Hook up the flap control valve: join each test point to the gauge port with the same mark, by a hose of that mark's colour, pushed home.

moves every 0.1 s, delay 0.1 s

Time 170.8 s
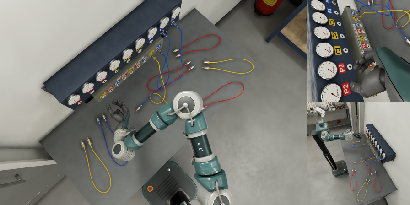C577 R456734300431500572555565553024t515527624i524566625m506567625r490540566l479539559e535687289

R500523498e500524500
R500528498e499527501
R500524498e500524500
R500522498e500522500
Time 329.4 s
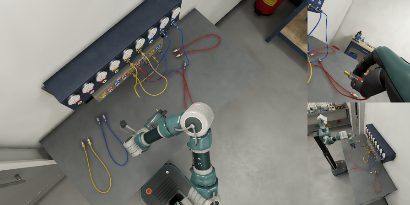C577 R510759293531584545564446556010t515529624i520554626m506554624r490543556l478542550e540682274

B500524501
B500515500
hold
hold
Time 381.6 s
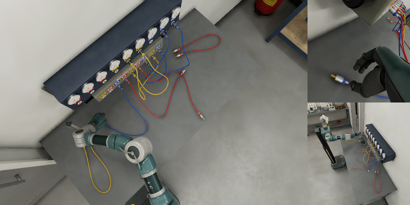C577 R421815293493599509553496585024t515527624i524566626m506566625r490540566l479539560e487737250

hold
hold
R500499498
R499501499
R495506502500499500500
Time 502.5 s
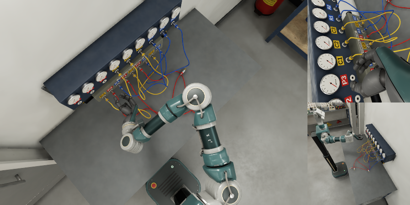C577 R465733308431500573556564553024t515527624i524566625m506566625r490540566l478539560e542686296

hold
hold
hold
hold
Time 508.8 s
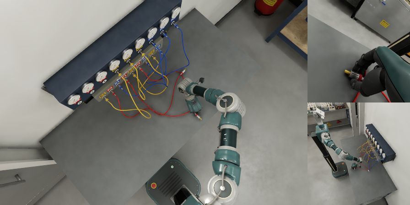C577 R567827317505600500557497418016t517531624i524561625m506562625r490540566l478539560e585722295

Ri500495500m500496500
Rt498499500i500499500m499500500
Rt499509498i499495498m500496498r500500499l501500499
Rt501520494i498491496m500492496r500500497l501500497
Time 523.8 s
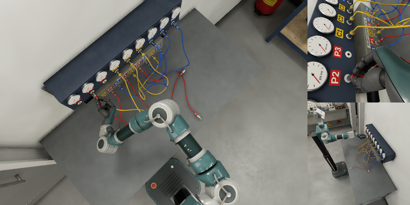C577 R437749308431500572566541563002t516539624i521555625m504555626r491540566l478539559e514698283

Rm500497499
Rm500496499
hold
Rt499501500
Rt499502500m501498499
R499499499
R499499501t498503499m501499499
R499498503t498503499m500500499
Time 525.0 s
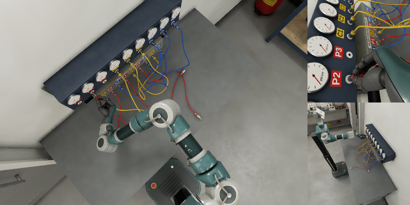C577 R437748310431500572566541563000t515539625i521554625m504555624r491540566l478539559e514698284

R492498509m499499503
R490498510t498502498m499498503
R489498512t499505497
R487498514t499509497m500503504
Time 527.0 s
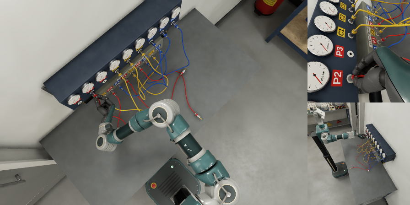C577 R436748310431500572566541563000t512538625i521554626m504553625r491540566l478539559e514698284

hold
hold
hold
hold
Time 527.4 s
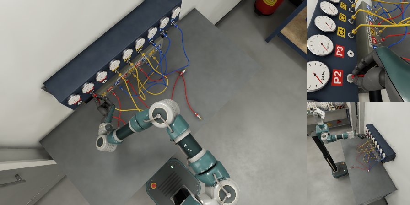C577 R436748310431499572566541564000t512539625i521554626m504554626r491540566l478539559e514698284

hold
Rt503497500i503503500m502503500r499500500
Rt504490499i503508500m502510499
Rt504485498i502512500m503517499
Rt501488499m503519500r500501501
Rt499495500i500505500m503518502
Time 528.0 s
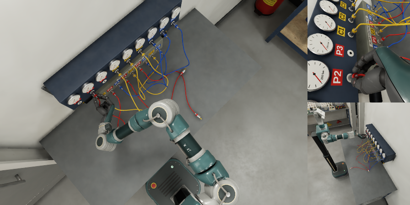C577 R435749311430500572566541564017t516529624i524563625m506558622r490540566l478539559e514698283

Rt499500501m503517503
R508498498m503516504
R512496496m502516504
R518492491m502517505
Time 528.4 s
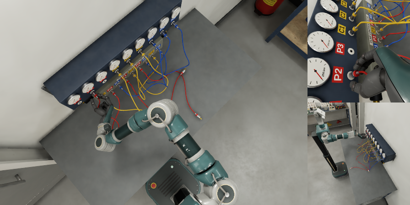C577 R434748310430500571565541564023t515526624i524566625m507563622r490541567l478539559e514697283

R520485482m499497501
R522479476m498490500e504476500
R523474472m498489499e505469499
R521472472e503471497
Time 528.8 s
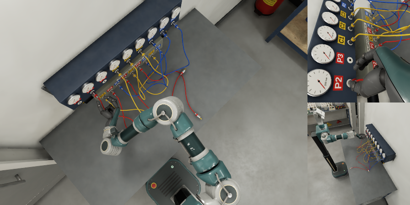C577 R445742304431500573566541563027t515527624i524566625m507571626r490541567l478539559e518689285

R517475475e501475495
R512480482m500499500e499476493
R506489489e498485494
hold
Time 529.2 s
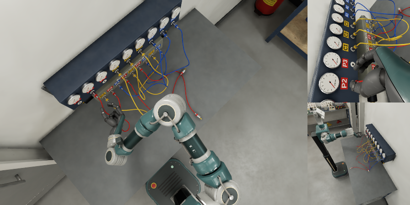C577 R451734296431500573566541563025t515527625i524566625m507567625r490541567l478539559e518681283

hold
hold
hold
hold
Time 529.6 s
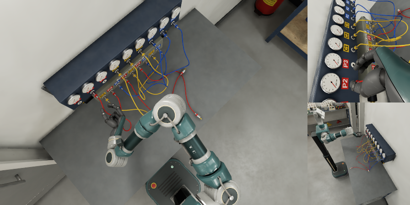C577 R451733295431500573567541563025t516527625i524566625m507567625r490541567l478539559e518680283

hold
B499498500
B498493500
B496486500
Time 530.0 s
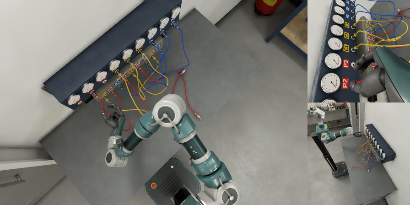C577 R451733295431500573567541563025t516527625i524566625m507567625r490541567l478539559e518680283

B494479500
B492473500
B490467500
B489462500
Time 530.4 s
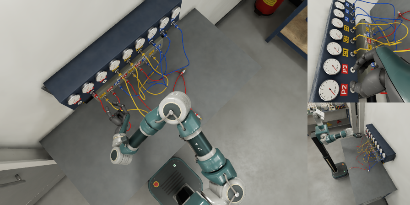C577 R457733298431500573567540563025t516527625i524566625m507567625r490541567l478539559e525680286

B487457500
B486452500
B485448500
B484445500
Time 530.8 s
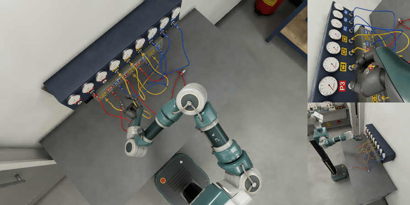C577 R473733306431500573567541563025t516527625i524566625m507567625r490541567l478539559e540680294

B483443499
B483441499
B483440500
B482440500
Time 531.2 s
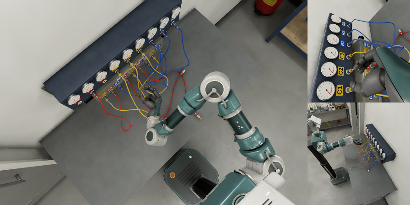C577 R494733318432500573567541563025t516527625i524566625m507567625r490541567l478539559e561680305

B482440500
B482440500
B483441500
B484444500
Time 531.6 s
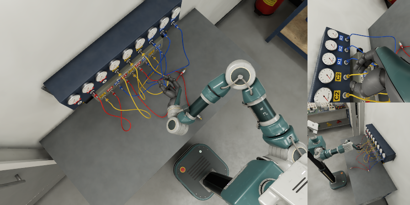C577 R516733329431500573567541563025t516527625i524566625m507567625r490541567l478539559e583680317

B485447499
B486451500
B486454500
B488459500
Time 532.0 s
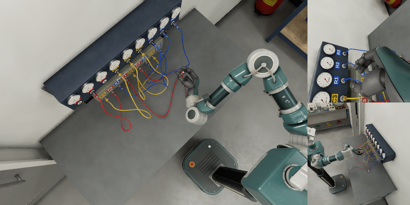C577 R536733340432500573567541563025t516527625i524566625m507567625r490541567l478539559e603680327

B489464500
B491471500
B493477500
B495483500
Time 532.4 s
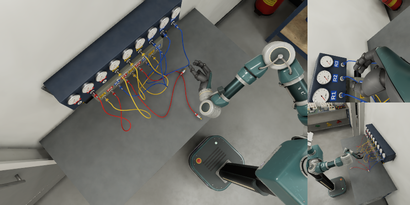C577 R551733347431500573567541563025t516527625i524566625m507567625r490541567l478539559e617680334

B497489500
B498495500
hold
hold
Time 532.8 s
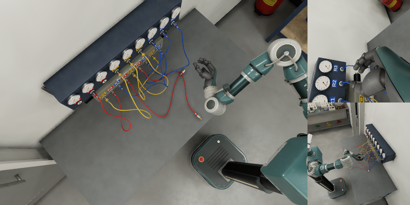C577 R555733349432500573567541563025t516527625i524566625m507567625r490541567l478539559e622680337

hold
hold
hold
R503511495i500501500m500501500
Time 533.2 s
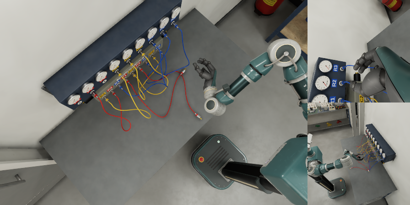C577 R555733349432500573567541563025t516527625i524566625m507567625r490541567l478539559e622680337

R503524492
R500541493500499499500
R496549498499497498500
R495548502496488493500
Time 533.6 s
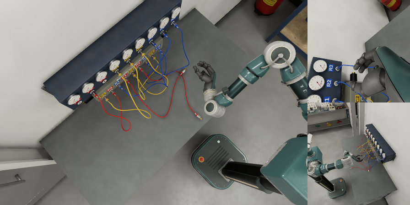C577 R556741348431500573567541563025t516527625i524567625m507568625r490541567l478539559e619685336

R497539504493480487500
R499529506492475483500
R498524505493474482500
R497521505494474481500e528487514
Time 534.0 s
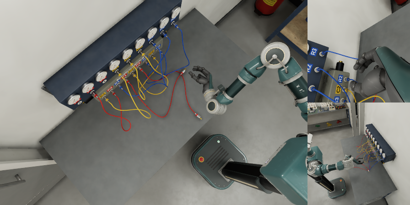C577 R553759349418516555557536574025t515527625i524567625m507568625r490541567l478539559e622689339

R495520505495474480500e535498518
R495520505497474480500e539508520
R496519506499473481500e540513519
R495518506500473481500e536513515
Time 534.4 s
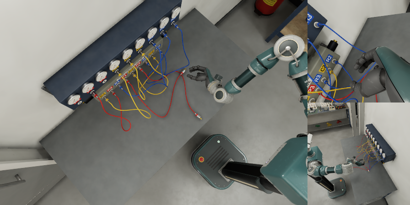C577 R552768350412542522536529589025t515527625i524567625m507568625r490541567l478539559e635688346

R494516505502474481500e529512511
R494517504503474481500e520512507
R493516504505474481500e514510505
R493517504506473481500e505508502
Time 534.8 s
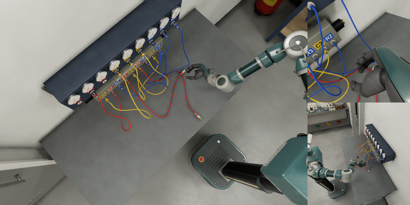C577 R550777352423564493508522597025t515527625i524567625m507568625r490541567l478539559e646692351

R493518504508473482500e498507500
R493518503509474483500e494508499
R493518503511474483500e490510498
R492520503512474484500e487512497
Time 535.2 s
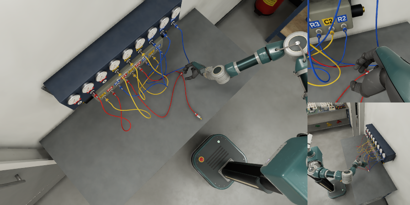C577 R548785353447581476477514596025t515527625i524567625m507568625r490541567l478539559e647695351

R492521503513473485500e485513496
R492523502514473486500e484518496
R492524502515474487500e486523495
R492528502516474488500e482525493
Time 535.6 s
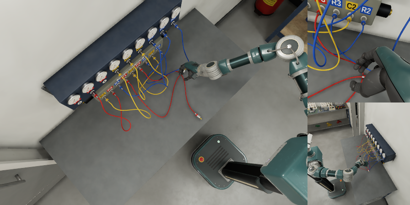C577 R546793355474594477446506584025t515527625i524567625m507568625r490541567l478539559e641701349

R491532504516475490500e481527491
R490537506511483494500e481531489
R491540507506492497500
R493534507
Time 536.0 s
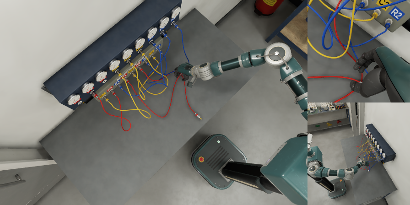C577 R543807357493599490423501563025t515527625i524567625m507568625r490541567l478539559e634711346

R494526505
R497514502
hold
hold
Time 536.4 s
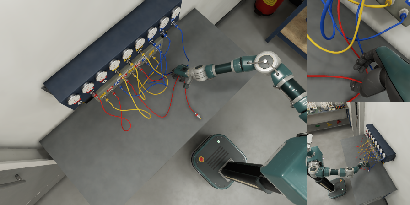C577 R540818360494599492422500562025t515527625i524567625m507568625r490541567l478539559e629720342

hold
hold
R499510497
R498519495
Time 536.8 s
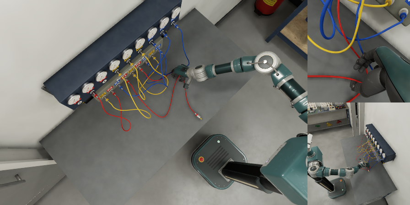C577 R540818360494599492422500562025t515527625i524567625m507568625r490541567l478539559e629720342

R498524494
R499519497
R500516497
R500512497
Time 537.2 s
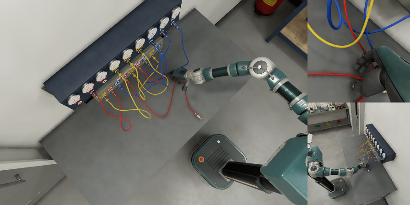C577 R539827359494599492422500562025t515527625i524567625m507568625r490541567l478539559e627726339

hold
R502507497
Rt500499500
hold
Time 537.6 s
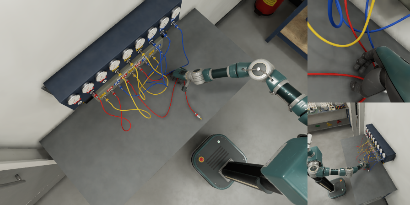C577 R539827359493599492422499562025t515527624i524567625m507567624r490541567l478539559e626728338

Rm500502502
Rt500504500i500495500m500497501
hold
Ri500495500m500497501
Rt500506500i500494500m500496501
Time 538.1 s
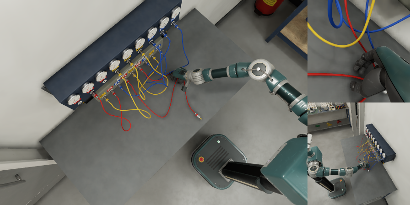C577 R539827359493599492422499562022t515527625i524563626m506564625r490541567l478539559e626728338

Ri500495500
Rt500507500i500494500m500496501
Rt500508499i500494499m500496500
Rt500509499i500494500m500495500
